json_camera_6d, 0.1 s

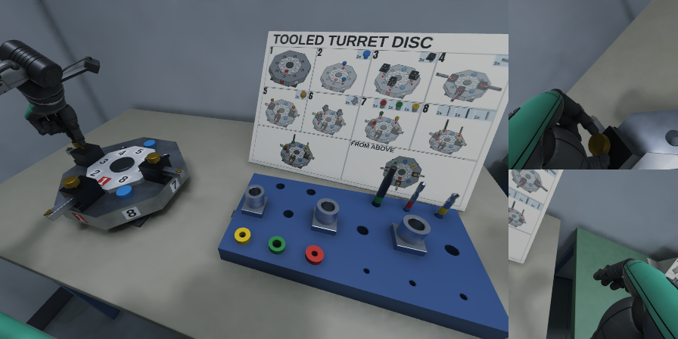R 476 -11 103, 4 76 65, 67 -50 55, 96, tips 15 -12 123, 21 106 124, 4 106 125, -13 107 122, -28 104 102. L -465 -79 562, 5 76 64, 84 32 -43, 14, tips 15 -25 124, 15 -64 125, 7 -44 67, -10 -42 60, -21 -41 55. Base. Head 17 32. Camera 385, -5 -76 -65
{"right": {"position": [0.476, -0.011, 0.103], "rotation": [-0.740, -0.413, 0.531, 0.671, -0.498, 0.549], "gripper": 0.096, "thumb": [0.015, -0.012, 0.123], "index": [0.021, 0.106, 0.124], "middle": [0.004, 0.106, 0.125], "ring": [-0.013, 0.107, 0.122], "little": [-0.028, 0.104, 0.102]}, "left": {"position": [-0.465, -0.079, 0.562], "rotation": [0.535, -0.564, 0.629, 0.844, 0.316, -0.434], "gripper": 0.014, "thumb": [0.015, -0.025, 0.124], "index": [0.015, -0.064, 0.125], "middle": [0.007, -0.044, 0.067], "ring": [-0.010, -0.042, 0.060], "little": [-0.021, -0.041, 0.055]}, "base": [0.000, 0.000, 0.000], "head": [0.300, 0.555]}

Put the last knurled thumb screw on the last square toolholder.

{"right": {"position": [0.476, -0.011, 0.103], "rotation": [-0.740, -0.413, 0.530, 0.671, -0.498, 0.549], "gripper": 0.096, "thumb": [0.015, -0.012, 0.123], "index": [0.021, 0.106, 0.124], "middle": [0.004, 0.106, 0.125], "ring": [-0.013, 0.107, 0.122], "little": [-0.028, 0.104, 0.102]}, "left": {"position": [-0.465, -0.079, 0.562], "rotation": [0.535, -0.564, 0.629, 0.844, 0.316, -0.434], "gripper": 0.000, "thumb": [0.013, -0.039, 0.121], "index": [0.017, -0.051, 0.122], "middle": [0.007, -0.045, 0.068], "ring": [-0.010, -0.042, 0.060], "little": [-0.021, -0.041, 0.055]}, "base": [0.000, 0.000, 0.000], "head": [0.299, 0.555]}
